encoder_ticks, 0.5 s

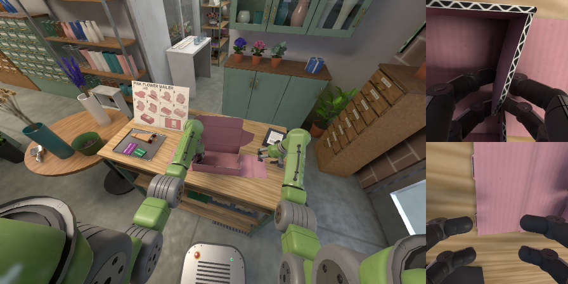R joints 14 2 51 56 60 -124 -57, 580 -246 61, 21 24 -95, -5 97 24, 44, tips 18 -30 131, 18 30 131, -18 30 131, -18 -30 130. L joints -6 11 53 33 42 -122 -42, 576 147 17, -2 1 -100, 0 100 1, 0, tips 19 6 145, 18 -7 145, -18 -1 142, -18 12 146. Torso joints 748. Base. Camera 106 7 732, 65 6 -76, 9 -100 0
2203,2069,2632,2682,2730,637,1395,44,18,-30,131,18,30,131,-18,30,131,-18,-30,130,1979,2171,2650,2425,2520,664,1568,0,19,6,145,18,-7,145,-18,-1,142,-18,12,146,748,0,0,2048

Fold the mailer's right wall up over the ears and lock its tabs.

2191,2053,2562,2698,2662,746,1339,45,18,-31,131,18,30,131,-18,30,131,-18,-31,130,1979,2179,2629,2420,2515,683,1558,0,19,-4,139,18,5,140,-18,8,138,-18,-6,139,748,0,0,2048
